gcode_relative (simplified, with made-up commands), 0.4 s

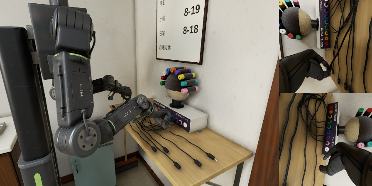R 456 -176 70, 43 -53 -73, 77 63 0, 10, tips 12 24 104, 13 56 105, 6 37 62, -8 34 55, -18 33 49. L 404 209 107, 27 62 -73, -92 40 0, 1, tips 10 -29 105, 17 -48 107, 5 -38 53, -8 -34 48, -18 -34 43. Base. Camera 43 -704 444, 43 86 -29, 89 -45 -2

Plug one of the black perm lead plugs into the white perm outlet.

T1 G91 G1 X-25.9 Y-23.4 Z-0.3 A-0.1 B-0.1 C-15.6 S9.7
T2 G91 G1 X25.8 Y-25.3 Z0.3 A-0.1 B-0.3 C-15.9 S0.0
T2 M100 (ring) 0.1 -0.8 -0.9
T2 M100 (little) -0.3 -0.9 0.2
